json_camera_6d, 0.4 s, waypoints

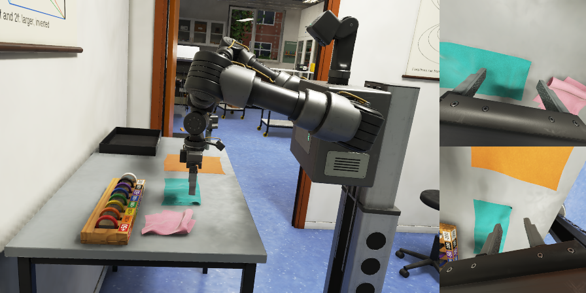R -72 1 1323, -9 97 24, 84 -5 53, 44. L -90 124 1142, -9 97 24, 9 25 -96, 102. Base. Camera 464, 9 -97 -25
{"right": {"position": [-0.072, 0.001, 1.323], "rotation": [-0.529, -0.247, 0.812, 0.844, -0.055, 0.533], "gripper": 0.044}, "left": {"position": [-0.090, 0.124, 1.142], "rotation": [0.992, 0.065, 0.108, 0.089, 0.252, -0.964], "gripper": 0.102}, "base": [0.000, 0.000, 0.000]}

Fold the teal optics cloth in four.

{"right": {"position": [-0.072, 0.001, 1.324], "rotation": [-0.529, -0.247, 0.812, 0.844, -0.055, 0.533], "gripper": 0.044}, "left": {"position": [-0.080, 0.121, 1.182], "rotation": [0.990, 0.058, 0.132, 0.114, 0.251, -0.961], "gripper": 0.102}, "base": [0.000, 0.000, -0.001]}
